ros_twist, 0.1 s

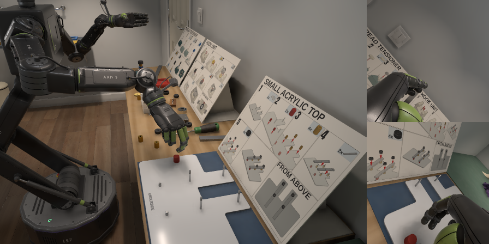R 499 -597 75, 4 -4 -100, 50 -86 6, 31, tips 15 24 124, 24 70 126, 6 70 125, -10 40 66, -22 39 60. L 473 185 367, 44 -90 7, -90 -44 -4, 96, tips 15 12 123, 21 -106 124, 4 -106 125, -13 -107 122, -28 -104 102. Base. Camera 347 -1309 544, 21 86 -47, 97 -24 0

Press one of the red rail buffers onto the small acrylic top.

right_twist: {linear: {x: 0.000, y: 0.000, z: 0.000}, angular: {x: 0.00, y: 0.00, z: 0.00}}
right_gripper: {position: 0.031}
right_thumb: {thumb_x: 0.000, thumb_y: 0.000, thumb_z: 0.000}
right_index: {index_x: 0.000, index_y: 0.000, index_z: 0.000}
right_middle: {middle_x: 0.000, middle_y: 0.000, middle_z: 0.000}
right_ring: {ring_x: 0.000, ring_y: 0.000, ring_z: 0.000}
right_little: {little_x: 0.000, little_y: 0.000, little_z: 0.000}
left_twist: {linear: {x: -0.003, y: -0.003, z: 0.002}, angular: {x: 0.00, y: 0.00, z: 0.00}}
left_gripper: {position: 0.096}
left_thumb: {thumb_x: 0.000, thumb_y: 0.000, thumb_z: 0.000}
left_index: {index_x: 0.000, index_y: 0.000, index_z: 0.000}
left_middle: {middle_x: 0.000, middle_y: 0.000, middle_z: 0.000}
left_ring: {ring_x: 0.000, ring_y: 0.000, ring_z: 0.000}
left_little: {little_x: 0.000, little_y: 0.000, little_z: 0.000}
cmd_vel: {linear: {x: 0.000, y: 0.000}, angular: {z: 0.00}}
